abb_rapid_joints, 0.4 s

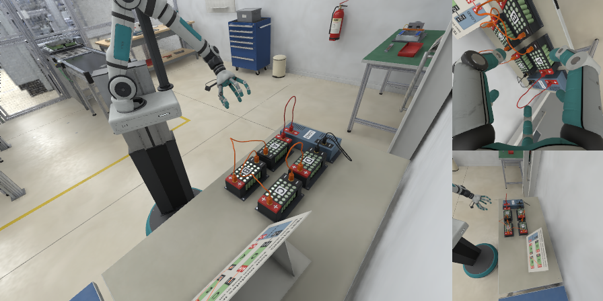R joints -91 18 122 117 -47 -157, 216 491 327, 65 20 -74, -40 91 -11, 119, tips 0 -68 147, 65 -21 147, 39 55 147, -39 55 147, -64 -21 147. Torso joints 886. Base. Camera 1119 141 805, -74 21 -64, 36 92 -12
MoveAbsJ [-90.8,18.0,121.7,116.7,-46.6,-157.1], vmax, fine, tool0;
g_MoveTo 119.1;
Set_thumb [0.0,-67.7,146.9];
Set_index [64.6,-20.6,146.8];
Set_middle [39.5,54.6,147.2];
Set_ring [-39.5,54.9,146.9];
Set_little [-64.5,-20.9,146.9];
Set_torso [885.6];
Set_base [0.0,0.0,0.0];

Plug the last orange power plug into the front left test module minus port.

Stop;
